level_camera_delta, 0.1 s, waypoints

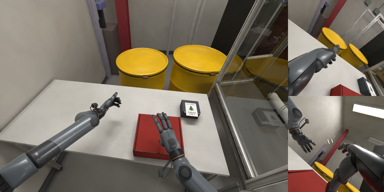R 72 580 329, -28 53 80, -18 -85 50, 96, tips 17 -32 110, 31 125 111, 6 126 112, -20 124 110. L -133 590 493, 94 30 19, 25 -18 -95, 0, tips 67 -95 79, 27 -81 104, 6 -85 111, -16 -78 105. Base. Head 7 46. Camera 769, 0 72 70, 100 0 0

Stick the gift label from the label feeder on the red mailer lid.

R542485500500496500500t500505506i499491506m500492506r501492505 L500500500500500500500t499500500i500500501m500500500r500501500 B500500500 E498500
